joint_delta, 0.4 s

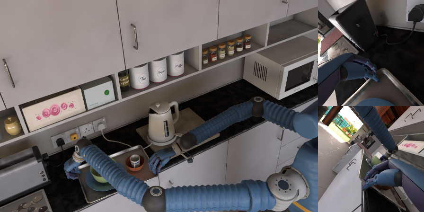R joints 99 -11 -92 84 55 -25 39, 576 563 896, 9 49 -87, 18 85 50, 5, tips 14 31 145, 24 50 142, 6 53 142, -11 56 137. L joints 115 69 -106 57 73 -70 71, 798 921 899, 16 -20 -97, -26 -95 15, 1, tips 18 -35 144, 28 -54 144, 6 -47 142, -10 -48 138. Torso joints 226. Camera -547 1109 2210, 72 -38 -58, -50 -86 -6

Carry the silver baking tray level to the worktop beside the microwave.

R503499500499505500499495t505531495i496485493m500491495r500498499 L503503500507494500501499t497475496i490523489m499510495r500507496
